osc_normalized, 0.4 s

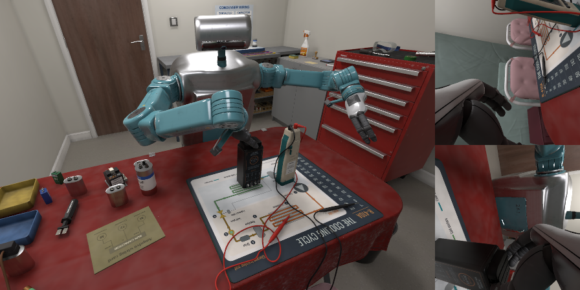R 537 -87 164, 3 66 -75, -100 5 1, 40, tips 13 19 124, 19 75 125, 3 73 125. L 669 265 155, 62 20 -76, -54 81 -22, 60, tips 15 -9 125, 21 -85 125, 4 -84 125. Base. Camera 1031 -409 494, -79 35 -51, 42 91 -3

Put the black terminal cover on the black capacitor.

[0.002, -0.002, 0.085, 0.000, 0.000, 0.000, 0.49, 0.000, 0.000, 0.000, 0.000, 0.000, 0.000, 0.000, 0.000, 0.000, 0.000, 0.000, 0.000, 0.000, 0.000, 0.000, -0.26, 0.000, 0.000, 0.000, 0.000, 0.000, 0.000, 0.000, 0.000, 0.000, 0.000, 0.000, 0.000]
